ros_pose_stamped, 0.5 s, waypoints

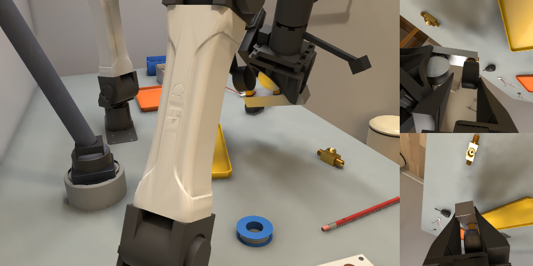R 391 21 129, 5 39 -92, -73 -61 -30, 32. L 313 94 162, 65 19 -74, -50 84 -22, 49. Camera 39 -570 351, 23 88 -41, 96 -27 -4
right_pose: {position: {x: 0.3909, y: 0.0210, z: 0.1292}, orientation: {x: -0.896, y: 0.395, z: 0.057, w: 0.195}}
right_gripper: {position: 0.0318}
left_pose: {position: {x: 0.3129, y: 0.0937, z: 0.1624}, orientation: {x: -0.284, y: 0.887, z: -0.009, w: 0.364}}
left_gripper: {position: 0.0495}

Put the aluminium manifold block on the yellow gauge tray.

right_pose: {position: {x: 0.3924, y: 0.0185, z: 0.1289}, orientation: {x: -0.897, y: 0.396, z: 0.051, w: 0.191}}
right_gripper: {position: 0.0218}
left_pose: {position: {x: 0.3149, y: 0.0976, z: 0.1550}, orientation: {x: -0.263, y: 0.893, z: -0.004, w: 0.365}}
left_gripper: {position: 0.0166}
